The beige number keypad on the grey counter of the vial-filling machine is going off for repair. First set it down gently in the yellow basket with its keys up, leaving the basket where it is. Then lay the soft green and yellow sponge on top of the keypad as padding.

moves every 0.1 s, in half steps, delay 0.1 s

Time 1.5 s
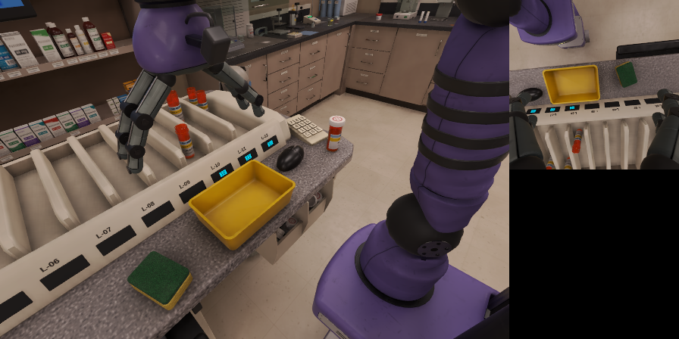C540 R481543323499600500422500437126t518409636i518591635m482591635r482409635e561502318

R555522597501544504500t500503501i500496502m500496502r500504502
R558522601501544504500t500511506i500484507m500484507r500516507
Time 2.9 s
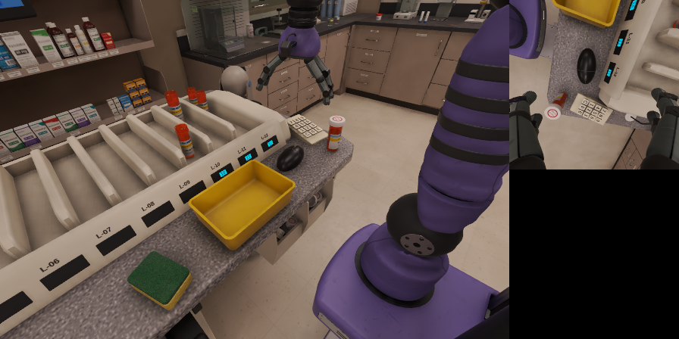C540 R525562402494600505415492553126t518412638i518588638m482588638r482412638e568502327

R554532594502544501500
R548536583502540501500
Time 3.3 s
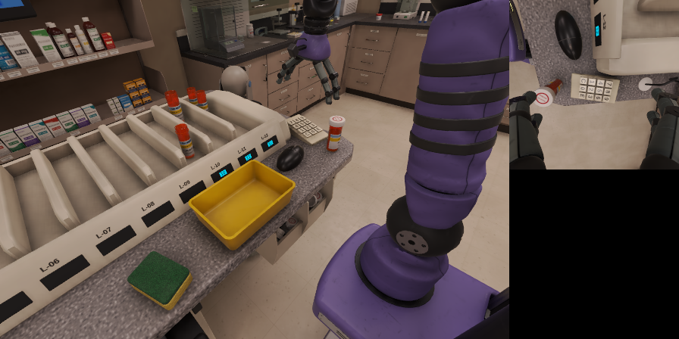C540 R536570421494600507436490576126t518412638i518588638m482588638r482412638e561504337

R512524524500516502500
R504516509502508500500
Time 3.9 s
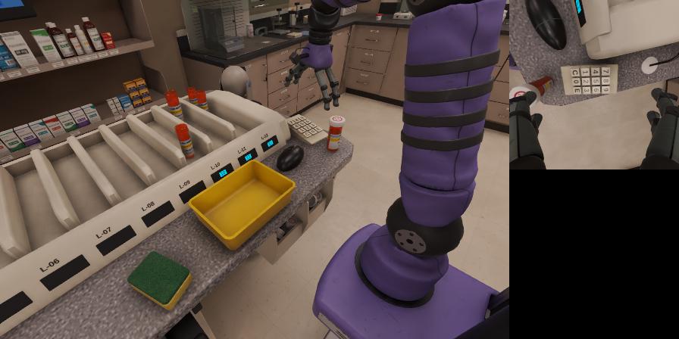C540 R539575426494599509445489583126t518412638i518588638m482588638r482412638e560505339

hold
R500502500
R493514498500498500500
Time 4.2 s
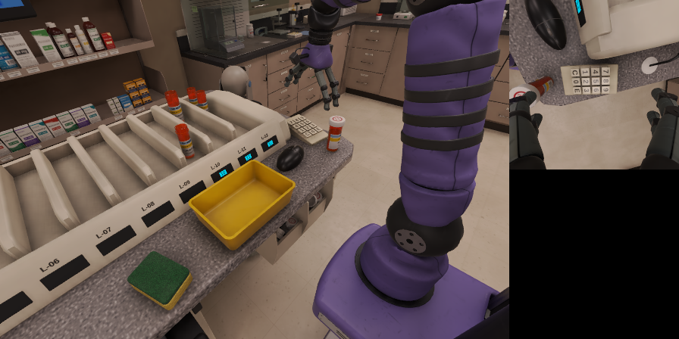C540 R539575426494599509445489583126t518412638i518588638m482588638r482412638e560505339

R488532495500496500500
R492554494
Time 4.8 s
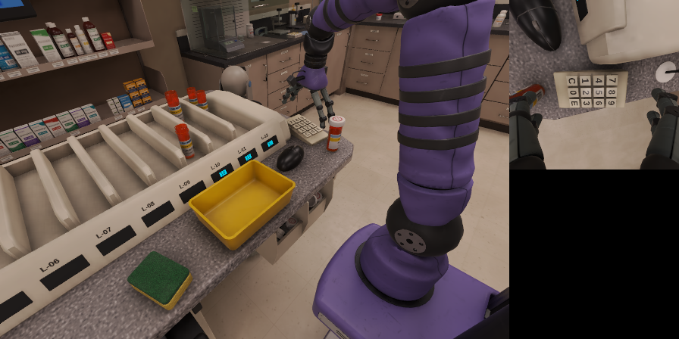C540 R537591425494599509443490582126t518412638i518588638m482588638r482412638e558506341

R502512500
hold
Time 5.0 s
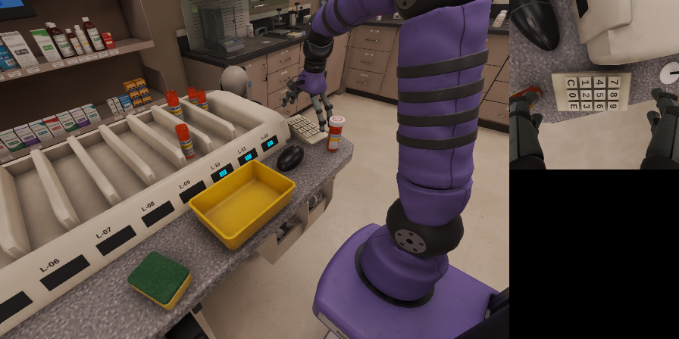C540 R537592425494599509443490582126t518412638i518588638m482588638r482412638e557506342

hold
hold
hold
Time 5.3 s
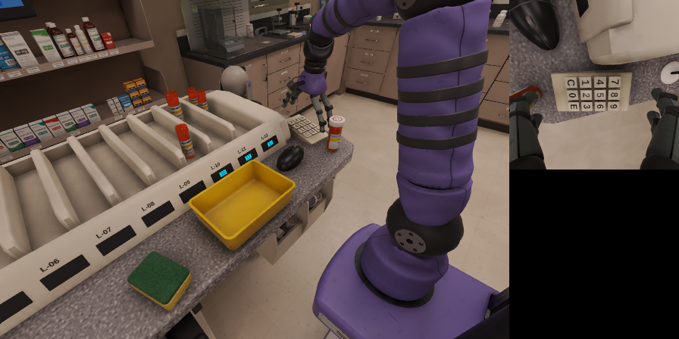C540 R537592425494599509443489582126t518412638i518588638m482588638r482412638e557506342

R500518500t500497498i500503498m500503498r500497498
R500536500
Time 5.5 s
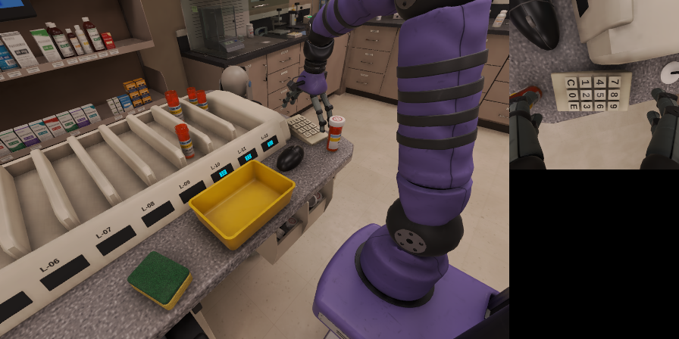C540 R537593425494599509443489582126t518412638i518588638m482588638r482412638e557506342

R500546500i500503498m500503498r500497498
R502544500
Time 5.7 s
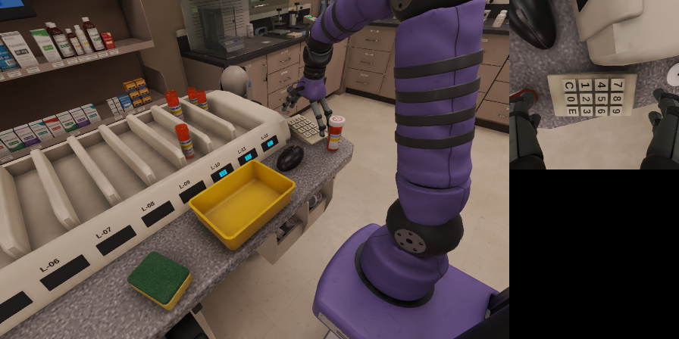C540 R537599425494599509443489582126t518409636i518590636m482590636r482410636e556507344

R501536498
R500524498t500504503i500496503m500496503r500504503
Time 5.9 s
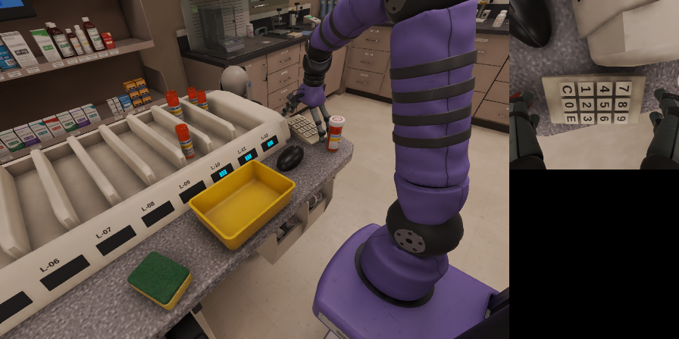C540 R538602425494599509443490582126t518409636i518591636m482591636r482409636e556507344

R500512500t500510507i500490507m500490507r500510507e488504503
Rt500513509i500487509m500487509r500513509
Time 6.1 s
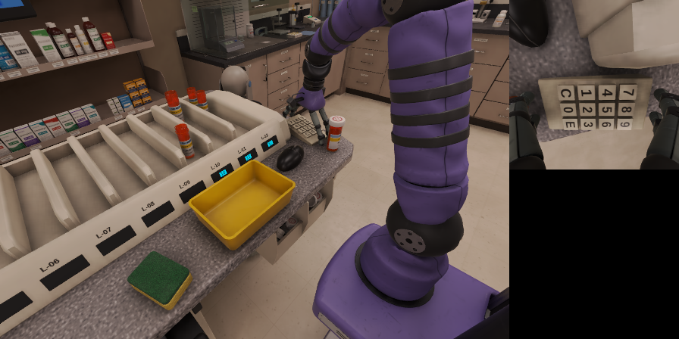C540 R537605425494599509443489582126t518411637i518589637m482589637r482411637e555507345

Rt500502501i500496502m500496502r500504502
Rt500505501i500490503m500490503r500509503
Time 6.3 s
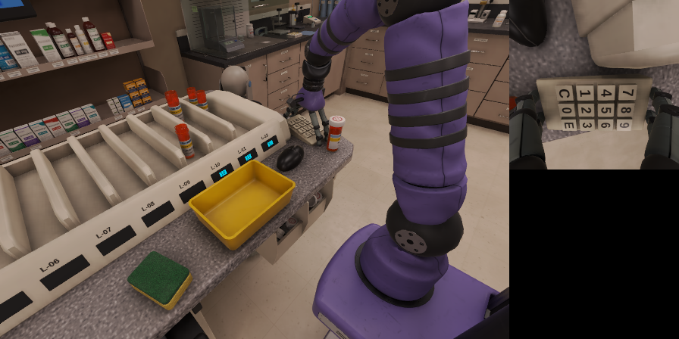C540 R537604425494599509443489582126t518417642i518584641m482584641r482416642e554508345

R500502500t500511503i500480506m500480506r500519506
Rt500517506i500474508m500474508r500527508
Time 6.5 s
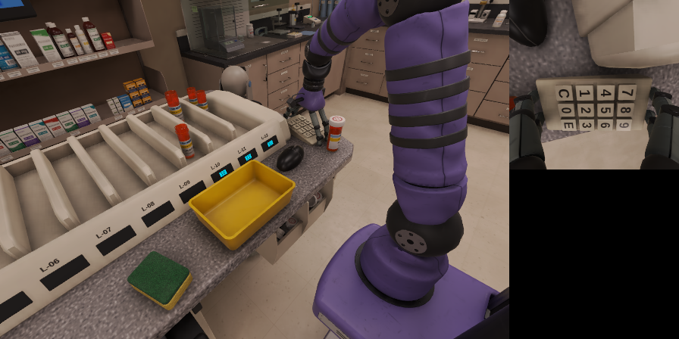C540 R537605425494599509443489582126t518417641i518581641m482581641r482417641e554508345

Ri500477508m500477508r500527509
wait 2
R500488500t500516506
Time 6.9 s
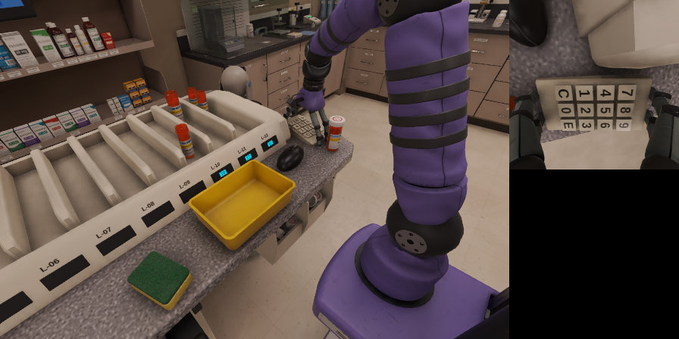C540 R537605425494599509443490582126t518418641i518581641m482581641r482417641e554508345

R500474500
R500458500
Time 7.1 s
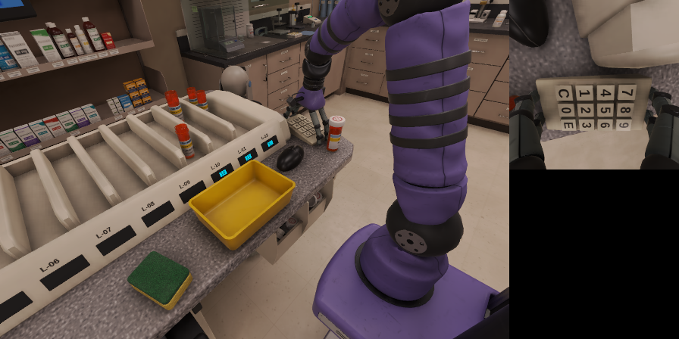C540 R537603425494599508443490582126t518418641i518581641m482581641r482418641e554508345

R500444500
R500428500
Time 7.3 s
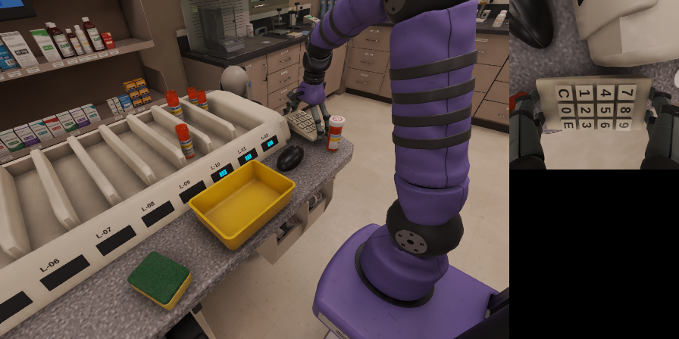C540 R537596425494599509443490582126t518418641i518581641m482581641r482418641e556507343

R502414500500502500500
R499406496500508500500
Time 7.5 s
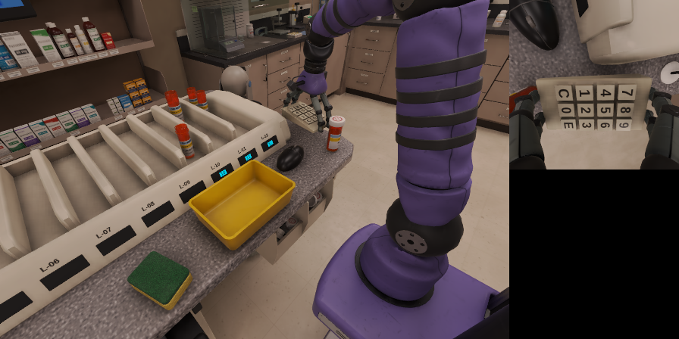C540 R537590425494599509443489582126t518418641i518581641m482581641r482418641e557506341

R492408485500516500500
R474426455500528500500
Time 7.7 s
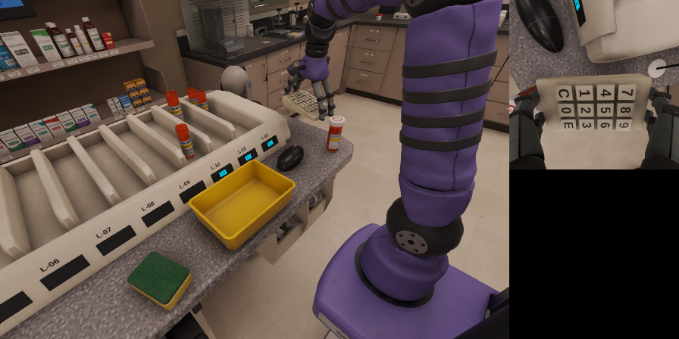C540 R537579424494599509447489584126t518418641i518581641m482581641r482418641e559505339

R456446422500538500500
R443470405500542500500
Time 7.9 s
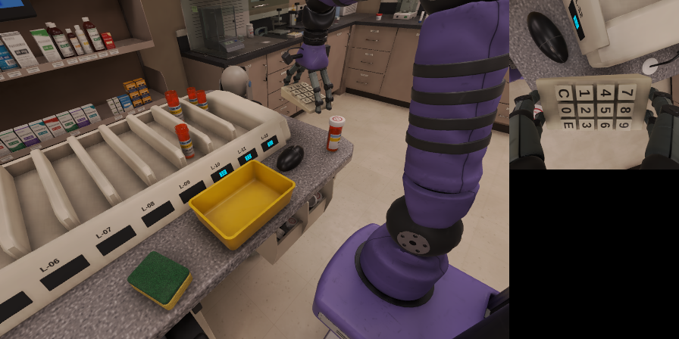C540 R534572418495599510458489590126t518418641i518581641m482581641r482418641e561504335

R442492399500544500500
R441502397498544500500
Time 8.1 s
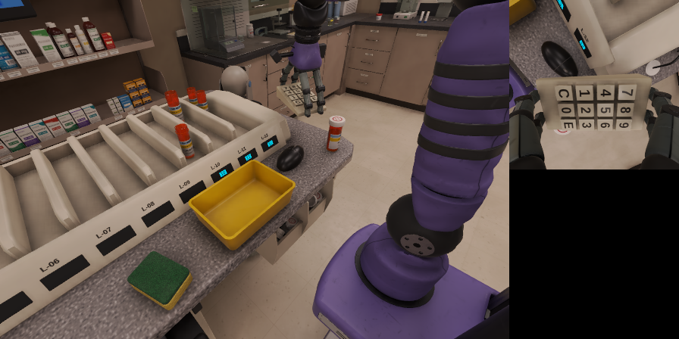C540 R527570408497599511473489596126t518418641i518581641m482581641r482418641e566502329

R441500395498544500500
R439500398500544500500
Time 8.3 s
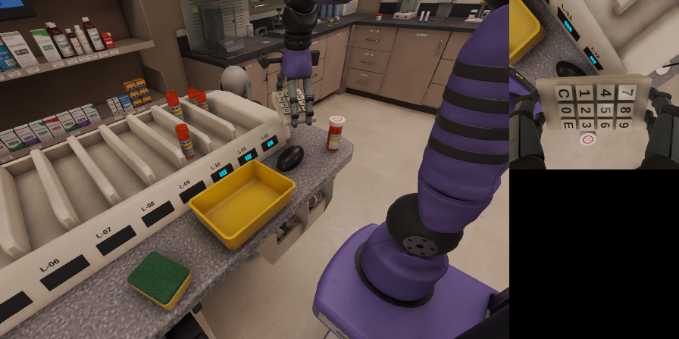C540 R521570396499599510489489599126t518418641i518581641m482581641r482418641e570502324

R439502398500544500500
R441502397498544500500t500517506i500478507
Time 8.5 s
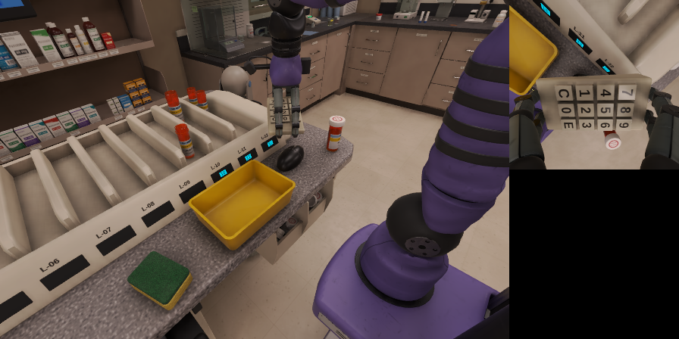C540 R514571385501599511505489599126t518418641i518581641m482581641r482418641e573502321

R441500397498544500500
R439500398499544502500
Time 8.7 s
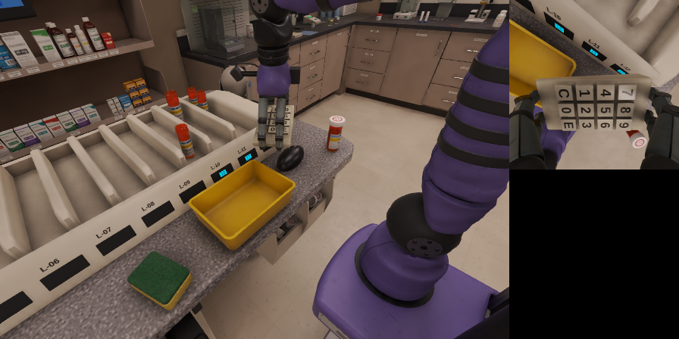C540 R507571373503599510522489597126t518418641i518581641m482581641r482418641e574501320

R440502400500544502500
R442508401500544500500
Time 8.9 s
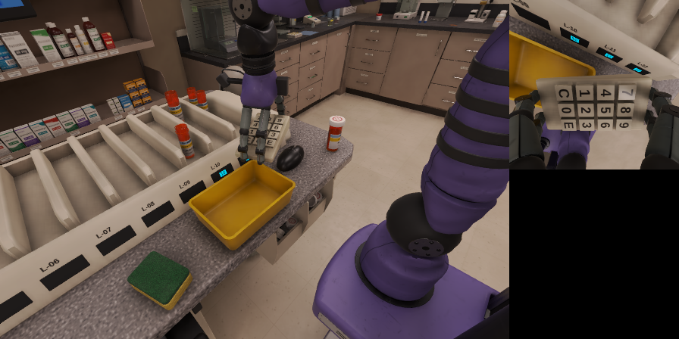C540 R501571362504599510538489592126t518418641i518581641m482581641r482418641e573501319

R448514408498542500500
R457526426498536500500
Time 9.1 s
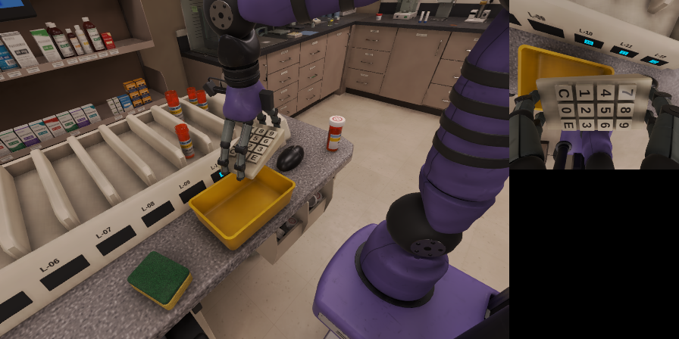C540 R494572351506599509552489585126t518418641i518581641m482581641r482418641e570501319

R470534448498528500500
R485534473498520500500
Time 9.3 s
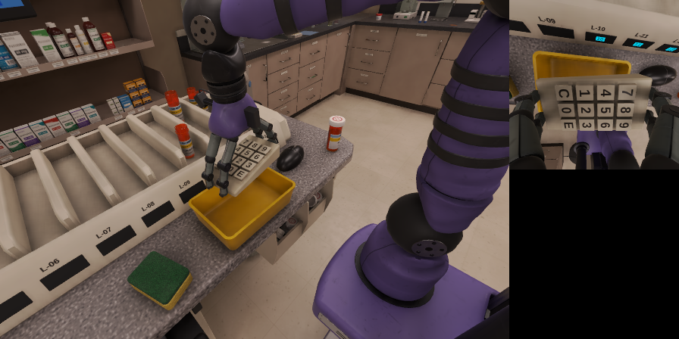C540 R490577343507599508564489576126t518418641i518581641m482581641r482418641e565502319

R496528491500512500500
R500518498500506500500
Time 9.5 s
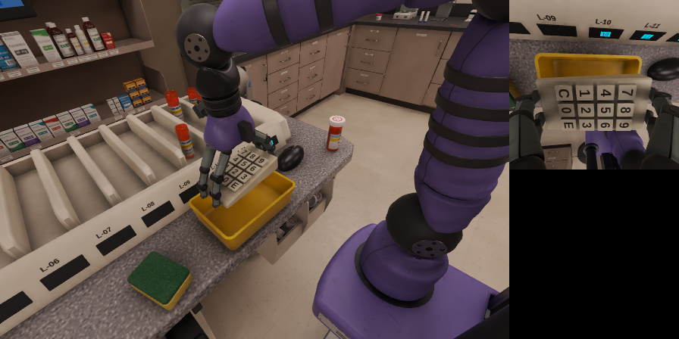C540 R489580342508599508568489572126t518418641i518581641m482581641r482418641e564502320

R500506500500504502500
R500500502
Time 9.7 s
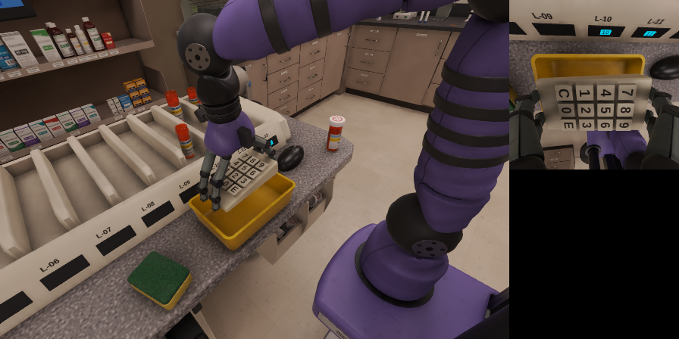C540 R489581341508599508569489572126t518418641i518581641m482581641r482418641e564502320

hold
R500498500
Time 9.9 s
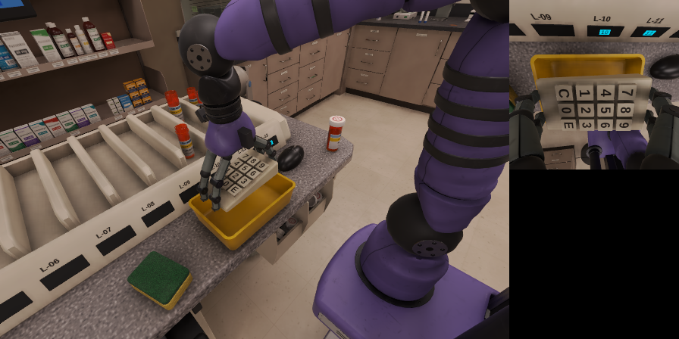C540 R489582342507599508570490571126t518418641i518581641m482581641r482418641e564502320

hold
hold
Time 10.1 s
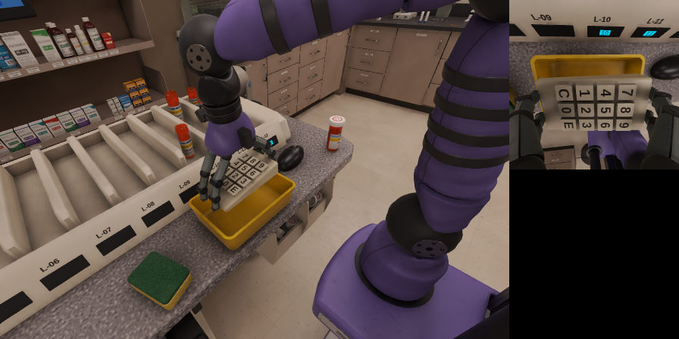C540 R489582342507599508570490571126t518418641i518581641m482581641r482418641e564502320

hold
R500514500
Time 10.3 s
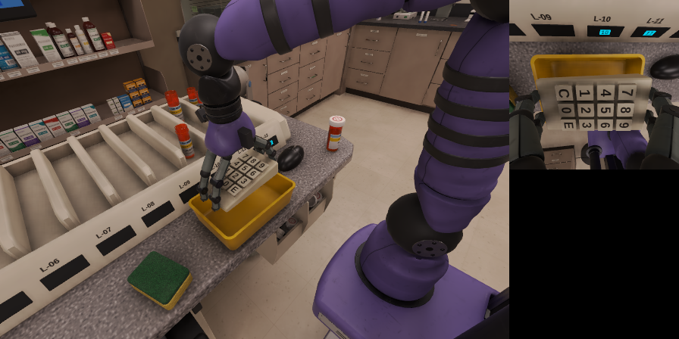C540 R489582342507599508569490571126t518418641i518581641m482581641r482418641e564502320

R502534501
R502554501500502500500t500518506i500479507m500478507r500527508
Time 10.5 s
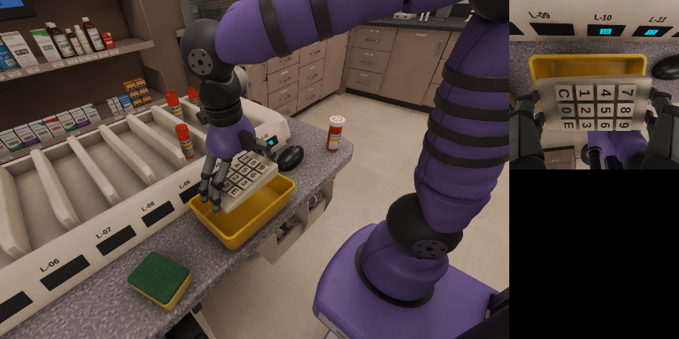C540 R489585342507599508569490571126t518418641i518581641m482581641r482418641e563502320

R502568501
R500566500
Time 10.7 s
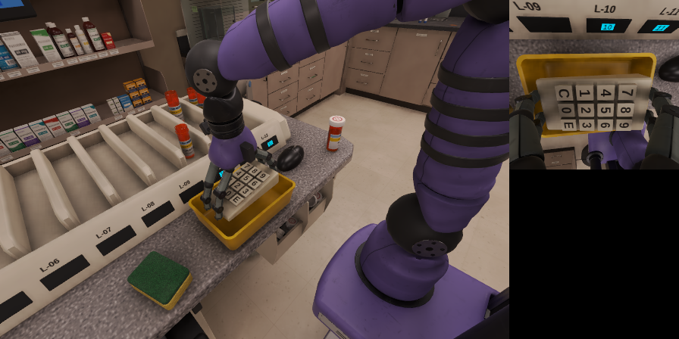C540 R489593342507599508570490570126t518418641i518582641m482582641r482418641e561502320

R500554500
R502536500
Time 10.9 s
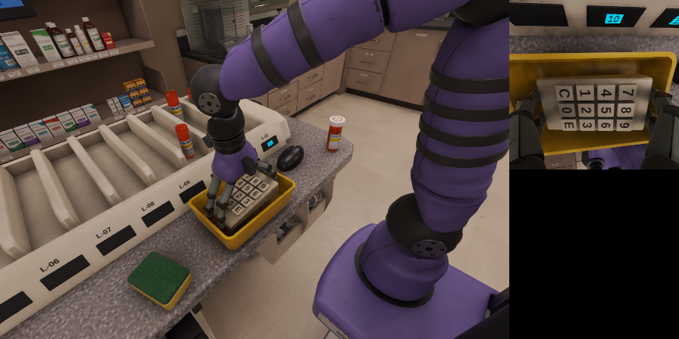C540 R489599342507599508570490571126t518419641i518582641m482582641r482418641e559503321

R502522500
R500512500
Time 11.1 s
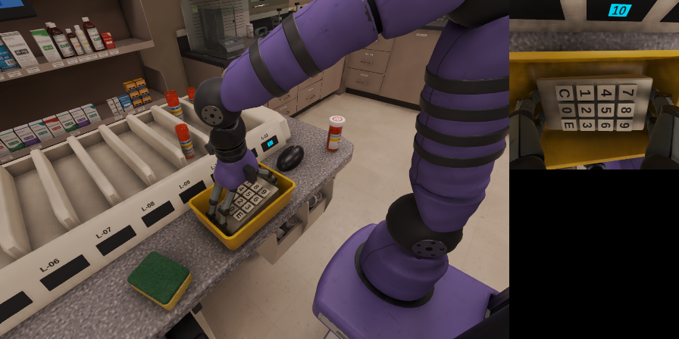C540 R489602342507599508570490571126t518419641i518582641m482582641r482418641e558503321

R500510500t500513505i500483507m500483507r500519507
R500506500t500504502i500494503m500494503r500506503
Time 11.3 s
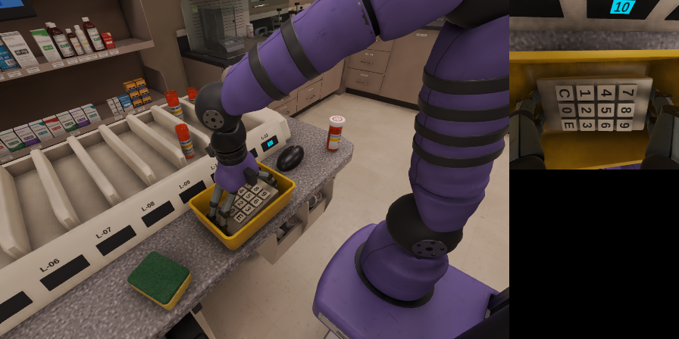C540 R489603342507599508570490571126t518419641i518582641m482582641r482418641e557503322

Rt500499500i500501500m500501500r500499500
hold
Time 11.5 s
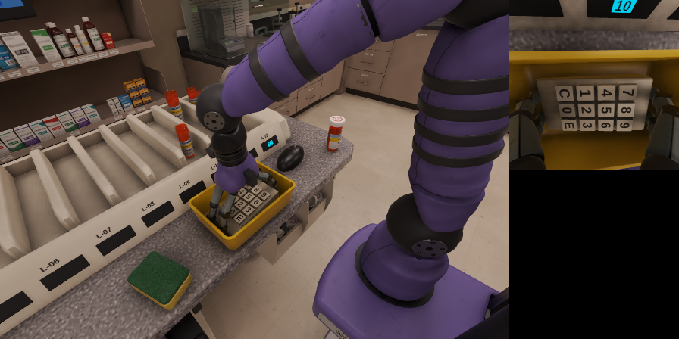C540 R489604342507599507570490571126t518417641i518584640m482584640r482416641e557503322

hold
R500490500t500501500i500499500m500499500r500501500
R500476500i500498500m500498500r500502500
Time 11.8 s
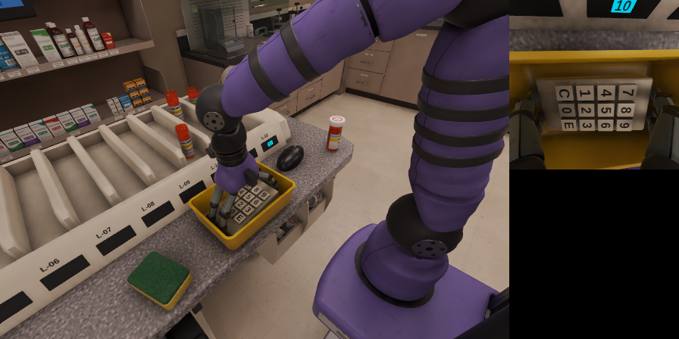C540 R489603342507599507570490571126t518416641i518584640m482584640r482416641e557503322

R500460500t500502500
R500444498t500502502i500500501m500500501r500501501
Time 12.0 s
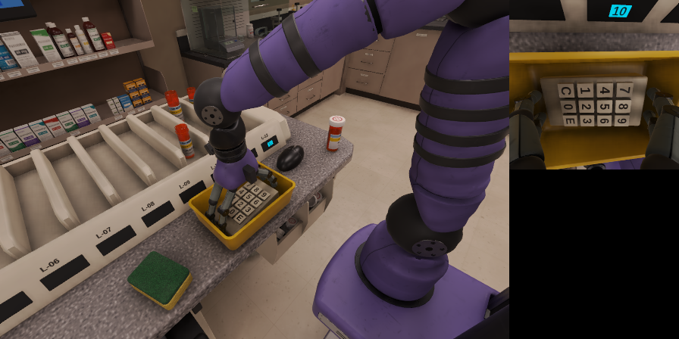C540 R489600342507599508570490571126t518417641i518583640m482583640r482418641e558503321

R494420491498494500500t500506505i500495504m500495504r500505504
R485406481496488501500t500509505i500493505m500493505r500507505
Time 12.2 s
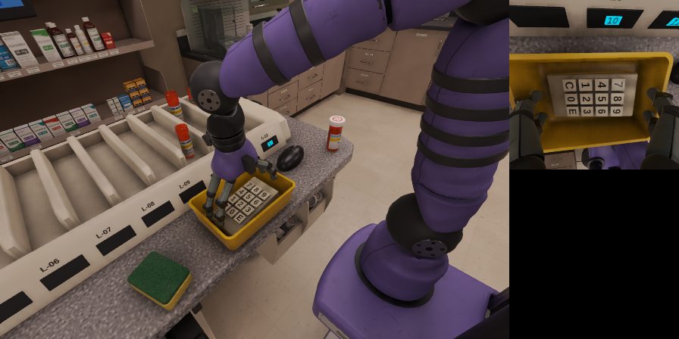C540 R489593342507599508570490571126t518419642i518583641m482583641r482418641e560502321

R459428452497486503500t500510504i500489505m500490505r500510505
R434462424497484503500t500509501i500489503m500490503r500511503
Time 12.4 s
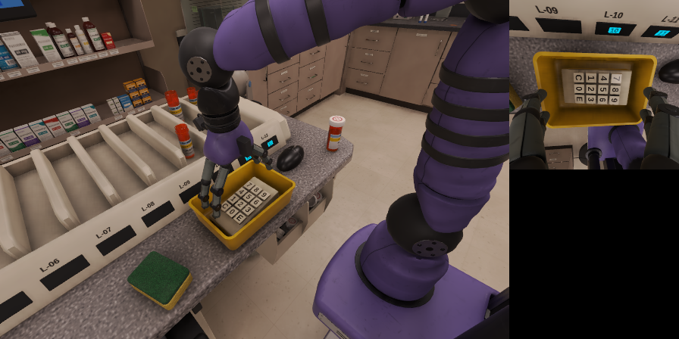C540 R486583339505600506566492575126t518425646i518578644m482578644r482422644e563502320

R419490409494482501500t500505501i500490502m500490502r500510502
R417502407494482501500i500489501m500489501r500512501
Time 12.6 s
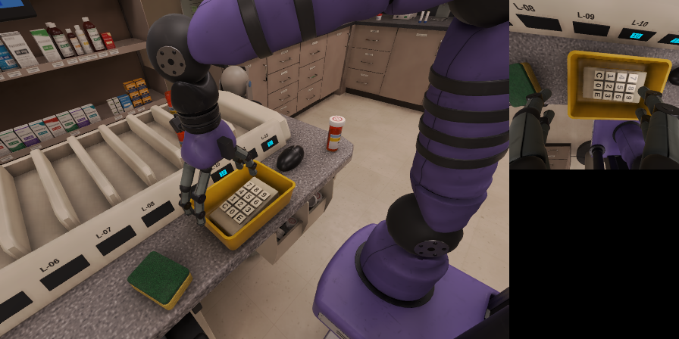C540 R476580327504600505560494580122t518431647i518569646m482570646r482431647e555503320

R417506407495484503500t500502500i500487500m500487500r500512500
R419510407495484505500t500504500i500488500m500488500r500511500
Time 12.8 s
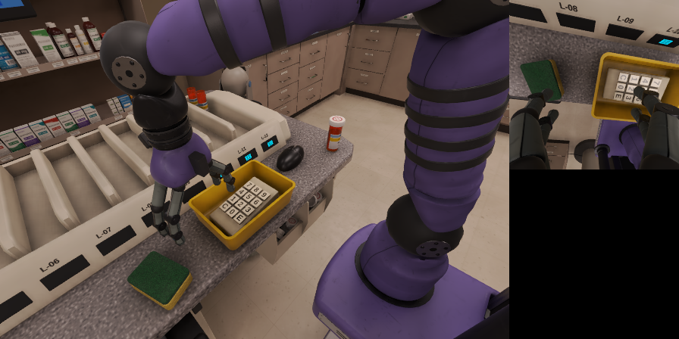C540 R466581316503600503554496584114t518432647i518562647m482562647r482438647e547505320

R427516415495484505500t500509500i500489500m500489500r500511500
R439520429495486503500t500510500i500495500m500495500r500504500
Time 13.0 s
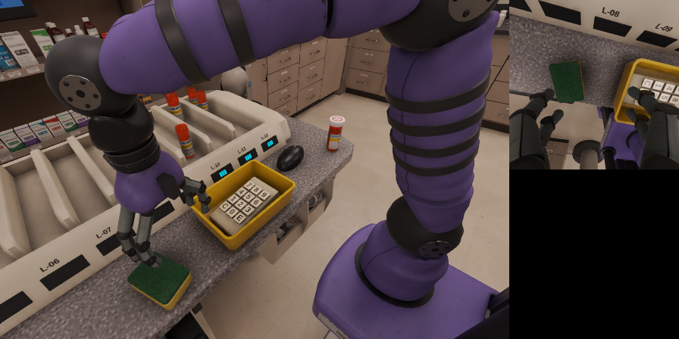C540 R460582309502600502550497586106t518435647i518556647m482557647r482443647e542507319

R459524452497490503500t500509500i500495500m500495500r500504500e459518484
R480524476499494502500t500509500i500496500m500496500r500504500
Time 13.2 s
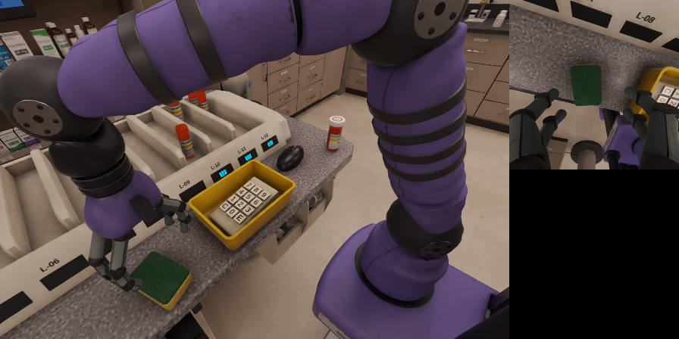C540 R454584302501600501546499589095t518442647i518553647m482553647r482447647e535509318

R494514491t500508500m500496500
Rt500504500i500489500m500489500r500510500
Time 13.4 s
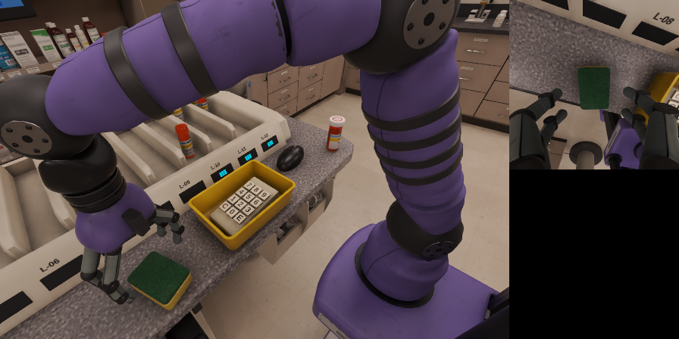C540 R452587300500600500545499589085t518448647i518550647m482550647r482450647e532511316

Rt500498500i500499500m500499500r500501500
Rt500499500i500499500m500499500r500500499
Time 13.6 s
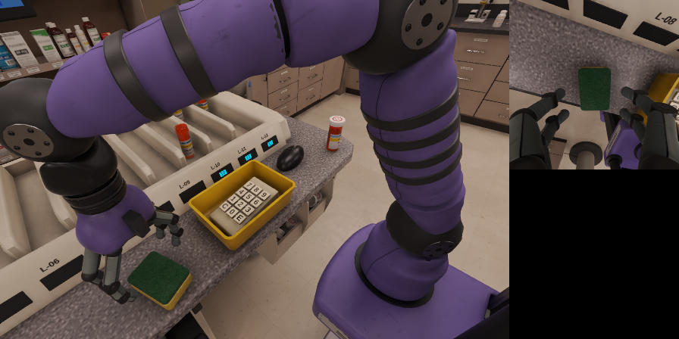C540 R452587300500600500545500589080t518450647i518546647m482546647r482454647e532511316

R500500500t500502500i500504500m500504500r500497500
R500510500
